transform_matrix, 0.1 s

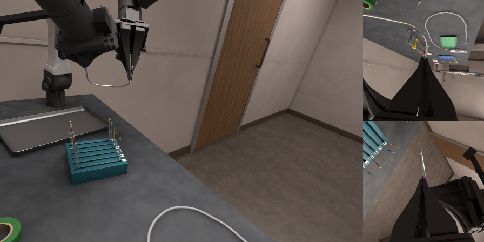R 319 -3 1117, 13 75 -64, -34 65 68, 1. L 400 69 1091, 29 -67 -69, 93 36 4, 2. Camera 536 -435 1231, 2 91 -42, 98 7 20
right matrix: -0.931 -0.339 0.132 0.319 -0.128 0.645 0.753 -0.003 -0.341 0.685 -0.644 1.117; gripper: 0.001
left matrix: -0.217 0.933 0.289 0.400 0.654 0.358 -0.666 0.069 -0.725 0.044 -0.687 1.091; gripper: 0.002

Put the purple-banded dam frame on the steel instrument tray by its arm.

right matrix: -0.932 -0.338 0.132 0.319 -0.128 0.647 0.752 -0.003 -0.339 0.684 -0.646 1.117; gripper: 0.016
left matrix: -0.216 0.933 0.289 0.400 0.654 0.358 -0.667 0.069 -0.725 0.044 -0.687 1.091; gripper: 0.000
